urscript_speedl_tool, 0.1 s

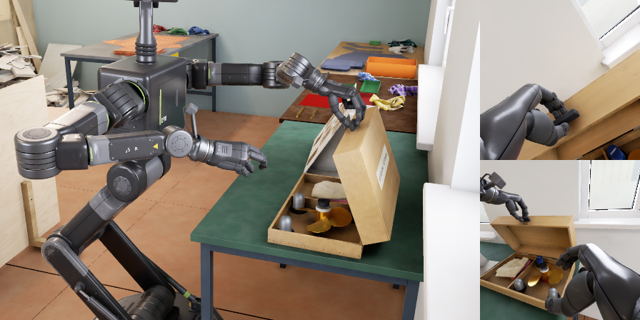R 29 515 1305, 39 68 62, 92 -26 -29, 60, tips 15 9 124, 24 84 125, 6 84 125, -10 40 66, -21 39 59. L 327 446 1475, 38 92 -13, -87 40 30, 12, tips 15 -35 124, 23 -62 125, 6 -62 125, -10 -42 60, -21 -41 54. Base. Camera 1556, 1 36 93, 100 -2 0

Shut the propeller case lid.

speedl(in_tool([0.000, 0.000, 0.000, 0.00, 0.00, 0.00]), a=5) # right
rq_move(96) # right
set_thumb([0.000, 0.000, 0.000]) # right
set_index([0.000, 0.000, 0.000]) # right
set_middle([0.000, 0.000, 0.000]) # right
set_ring([0.000, 0.000, 0.000]) # right
set_little([0.000, 0.000, 0.000]) # right
speedl(in_tool([0.003, 0.025, 0.001, 0.10, 0.00, -0.01]), a=5) # left
rq_move(216) # left
set_thumb([0.001, 0.015, -0.001]) # left
set_index([0.000, 0.000, 0.000]) # left
set_middle([0.000, 0.000, 0.000]) # left
set_ring([0.001, 0.006, 0.009]) # left
set_little([0.000, 0.000, 0.000]) # left
set_base([0.000, 0.000, 0.00])
